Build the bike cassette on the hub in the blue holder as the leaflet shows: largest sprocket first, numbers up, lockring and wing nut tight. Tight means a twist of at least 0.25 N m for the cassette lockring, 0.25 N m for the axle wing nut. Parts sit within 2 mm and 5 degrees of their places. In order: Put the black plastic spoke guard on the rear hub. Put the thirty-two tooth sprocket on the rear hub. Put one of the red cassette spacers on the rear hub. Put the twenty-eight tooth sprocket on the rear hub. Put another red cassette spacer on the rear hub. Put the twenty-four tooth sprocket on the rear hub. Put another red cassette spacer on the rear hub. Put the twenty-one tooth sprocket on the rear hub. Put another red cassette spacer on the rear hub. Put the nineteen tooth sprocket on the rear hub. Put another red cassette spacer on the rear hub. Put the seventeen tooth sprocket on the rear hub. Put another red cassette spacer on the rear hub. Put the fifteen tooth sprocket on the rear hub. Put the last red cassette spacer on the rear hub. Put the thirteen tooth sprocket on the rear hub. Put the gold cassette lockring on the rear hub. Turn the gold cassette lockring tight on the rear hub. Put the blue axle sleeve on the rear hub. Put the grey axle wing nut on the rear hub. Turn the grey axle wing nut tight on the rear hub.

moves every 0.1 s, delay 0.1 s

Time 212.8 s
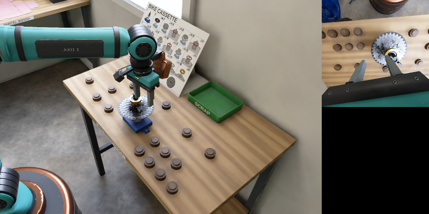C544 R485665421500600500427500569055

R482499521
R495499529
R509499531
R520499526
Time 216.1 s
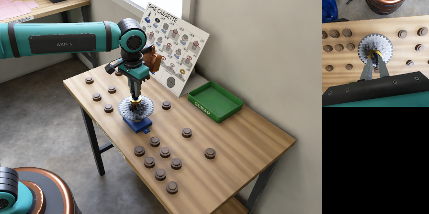C544 R478666432500600500427500568017

R499499499500509500500
R499499499500527500500
R499499500500543500500
R499499500500552499500
R499499500499553499500
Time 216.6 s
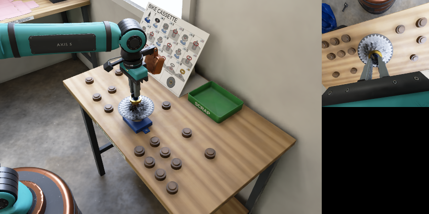C544 R478666432500600500440500580017

R499499500500554499500
R499499500500554500500
R499499500500554500500
R498499500500545500500
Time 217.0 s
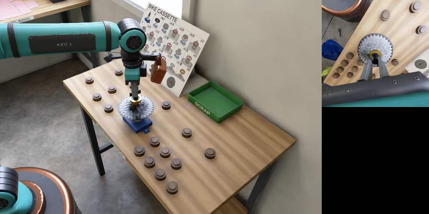C544 R478666432500600500509500600018

R499499500500528500500
hold
hold
hold
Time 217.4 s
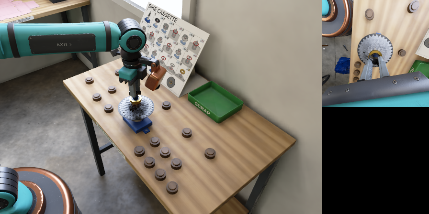C544 R478666432500600500545500589018

R499499500500502500537
hold
hold
hold
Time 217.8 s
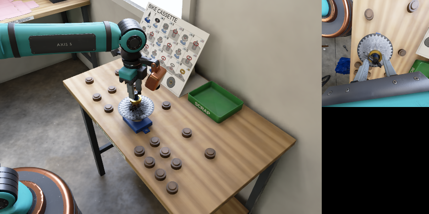C544 R478666432500600500546500589039

R498497500
R498491500
R498483500
R499468500
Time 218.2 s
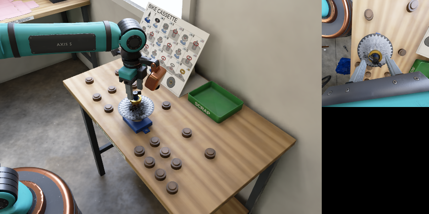C544 R478665432500600500547500588055

R499455500
R499444500
R498443500
R498452500
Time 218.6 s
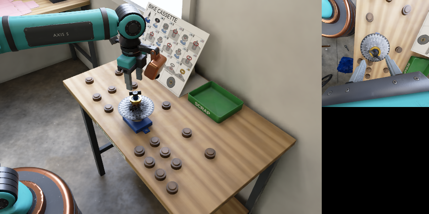C544 R478652432500600500547500588055

R498465500
R499481500
R499491500
hold
